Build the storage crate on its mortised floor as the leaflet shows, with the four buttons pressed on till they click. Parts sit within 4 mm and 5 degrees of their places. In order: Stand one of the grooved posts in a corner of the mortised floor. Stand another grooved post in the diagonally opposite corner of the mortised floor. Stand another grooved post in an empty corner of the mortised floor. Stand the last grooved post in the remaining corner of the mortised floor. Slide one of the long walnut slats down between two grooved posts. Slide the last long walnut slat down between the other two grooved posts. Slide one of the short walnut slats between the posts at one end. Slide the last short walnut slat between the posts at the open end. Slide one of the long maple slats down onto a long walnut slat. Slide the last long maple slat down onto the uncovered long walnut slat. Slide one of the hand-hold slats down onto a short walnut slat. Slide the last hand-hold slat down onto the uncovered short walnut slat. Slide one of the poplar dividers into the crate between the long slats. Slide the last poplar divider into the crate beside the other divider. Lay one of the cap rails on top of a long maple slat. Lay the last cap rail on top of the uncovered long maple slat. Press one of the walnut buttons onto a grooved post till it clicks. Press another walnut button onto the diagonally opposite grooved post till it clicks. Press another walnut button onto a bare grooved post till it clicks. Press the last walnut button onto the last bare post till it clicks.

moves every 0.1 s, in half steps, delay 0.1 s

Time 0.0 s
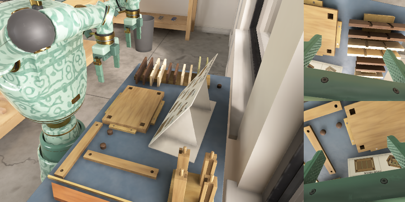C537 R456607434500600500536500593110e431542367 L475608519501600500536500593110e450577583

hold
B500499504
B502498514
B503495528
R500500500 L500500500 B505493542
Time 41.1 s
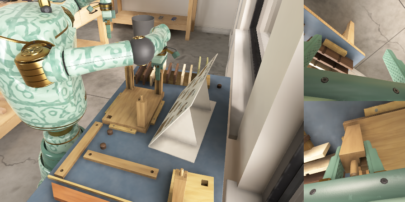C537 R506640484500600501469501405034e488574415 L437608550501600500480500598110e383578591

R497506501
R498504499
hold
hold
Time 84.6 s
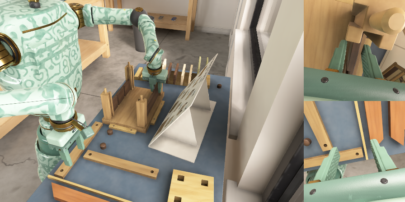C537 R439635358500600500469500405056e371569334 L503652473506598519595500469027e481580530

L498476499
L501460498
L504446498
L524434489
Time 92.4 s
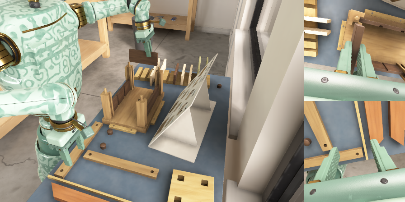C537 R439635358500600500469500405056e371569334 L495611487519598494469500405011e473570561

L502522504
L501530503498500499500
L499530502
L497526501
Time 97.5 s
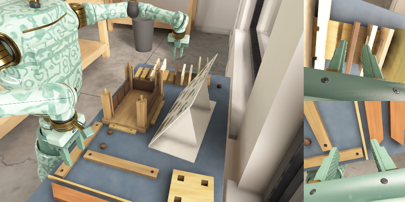C537 R439635358500600500469500405056e371569334 L534636538504598520598500478027e471580566

hold
L500502500500500500500
hold
hold
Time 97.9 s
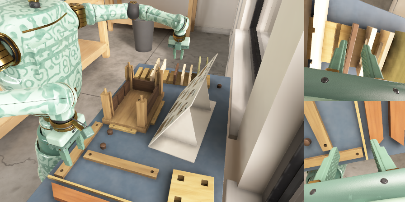C537 R439635358500600500469500405056e371569334 L535639539504598520598500479027e471581565

L499514502
L497530501
L497552501498500499500
L498562499e499520497
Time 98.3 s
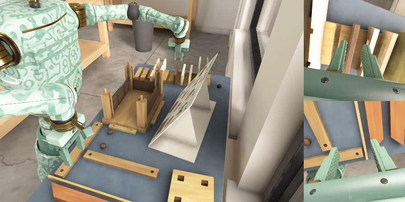C537 R439635358500600500469500405056e371569334 L535643539504598520598500479027e471582565

L497560501
L497544501
L500530500
L500520500
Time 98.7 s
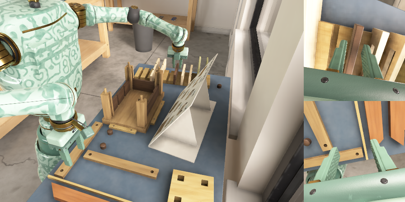C537 R439635358500600500469500405056e371569334 L535655539505598520598500479027e471587564

L500510500
hold
hold
L498500499500500500473
hold
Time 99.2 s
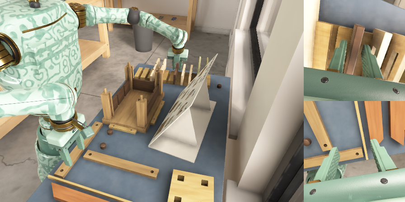C537 R439635358500600500469500405056e371569334 L535657539505598520598499479027e471588563

hold
hold
L500496500
L500484500
L500466500
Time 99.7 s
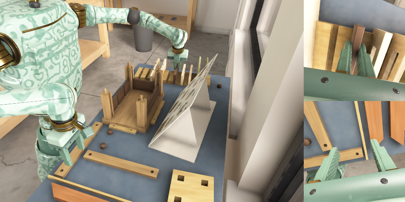C537 R439635358500600500469500405056e371569334 L535657539505598520598500479011e471588563

L498448499500504500500
L494438491500508500500
L479432470499522502500
L466428446499538502500
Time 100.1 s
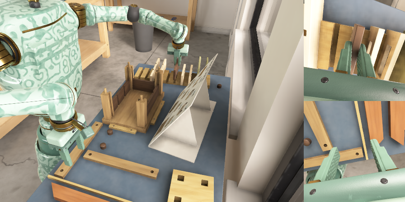C537 R439635358500600500469500405056e371569334 L534646537506598519597499475011e470583566

L455430427500550500500
L450436419502556501500
L447440413501562503500
L449440411501568503500
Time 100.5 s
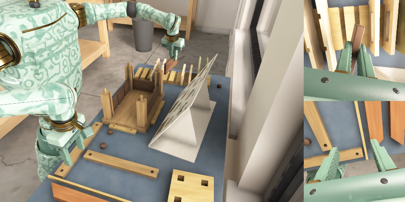C537 R439635358500600500469500405056e371569334 L527634524512598517584499446011e470579567

L449438414499568502500
L449436414499570502500
L450432412499570502500
L455430413501570503500
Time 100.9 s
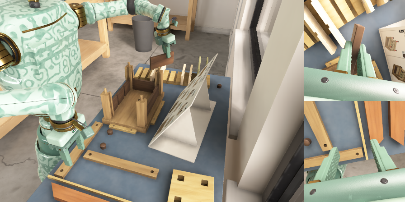C537 R439635358500600500469500405056e371569334 L515619504519598509544499410011e472573563

L454438407501568503500
L452452401500564500500
L449466396500560500500
L447476395500554500500
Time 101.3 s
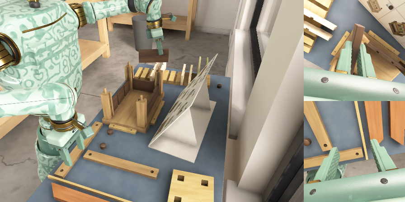C537 R439635358500600500469500405056e371569334 L507608488521598501503500400011e475569555

L445484394497544501500
L445488394497530501500
L444492396499516502500
L444494396
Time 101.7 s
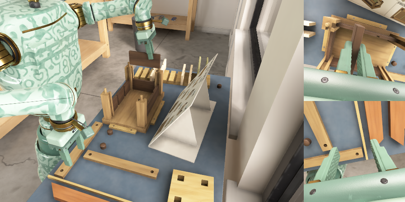C537 R439635358500600500469500405056e372569334 L496605466520598494471500404011e479567539

L444498396498500499500
L446500397
L449504404
L453508411
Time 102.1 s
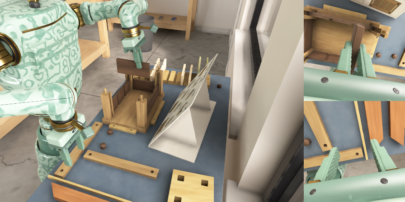C537 R439635358500600500469500405056e372569334 L485604444520598494469500405011e479563518

L463516432
L475524455498500499500
L488526478
L496524495
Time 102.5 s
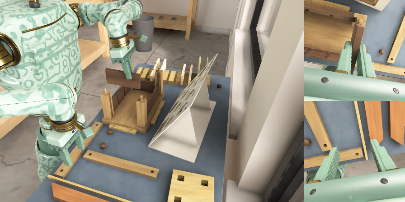C537 R439635358500600500469500405056e371569334 L476608428520598494469500405011e476565503

L499516502
hold
hold
hold
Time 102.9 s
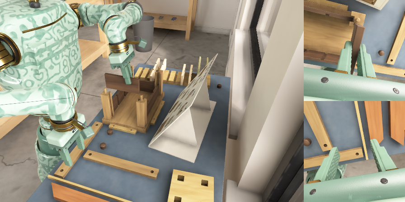C537 R439635358500600500469500405056e371569334 L476611428520598493469500405011e476566503

hold
hold
L501498503
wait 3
L498510499
L497522498501500503500
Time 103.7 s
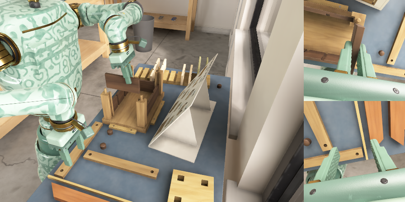C537 R439635358500600500469500405056e371569334 L477611428520598493469500405011e476567503

L498532499
L498532499
L497526501
L497520501
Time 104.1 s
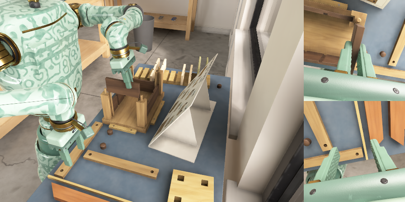C537 R439635358500600500469500405056e371569334 L476617428519598494469500405011e477570503

L499514502
L499510502
L500506500
hold
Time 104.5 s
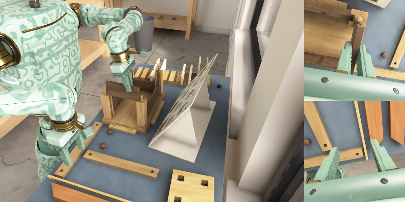C537 R439635358500600500469500405056e371569334 L476621428519598494469500405011e477573503

hold
L499498502
L499500502
L499512502
L499530502
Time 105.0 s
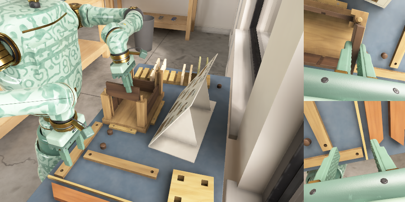C537 R439635358500600500469500405056e371569334 L476621428519598494469500405011e477573503

L499554502
L497572501
L497580501
L497580501
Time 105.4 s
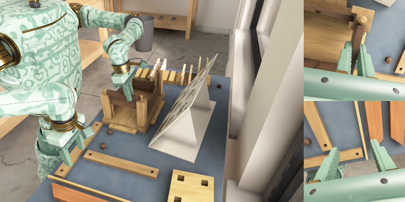C537 R439635358500600500469500405056e371569334 L476634428519598494470500405011e477580503

L497574501
L499562502
L499546502
L499532502
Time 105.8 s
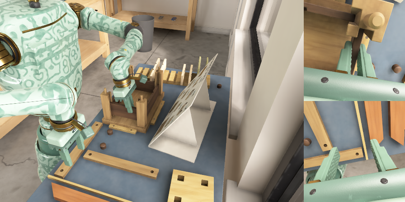C537 R439635358500600500469500405056e371569334 L476649428519598494470500405011e476592503

L500520500
L500514500
hold
L497502501
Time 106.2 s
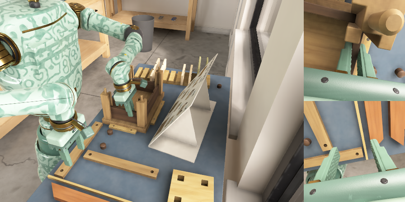C537 R439635358500600500469500405056e371569334 L476652428519598494470500405011e475594503

hold
hold
L500498500500500500500
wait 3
L499500502500500500516
hold
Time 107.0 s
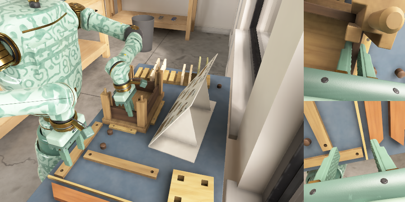C537 R439635358500600500469500405056e371569334 L477652428520598494470500405011e475594503

hold
L498488499
L497474501
L498458506
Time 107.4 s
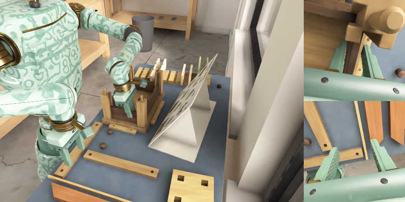C537 R439635358500600500469500405056e371569334 L476652428520598494470500405027e475594503

L503448517
L510446543502492501500
L514450576501480503500
L518458600499470502500
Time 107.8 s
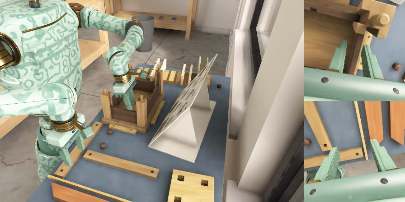C537 R439635358500600500469500405056e371569334 L477641434520598495473500404027e479585511

L519466613500462500500
L521472617503458499500
L521476617502456501500
L522478620502452501500
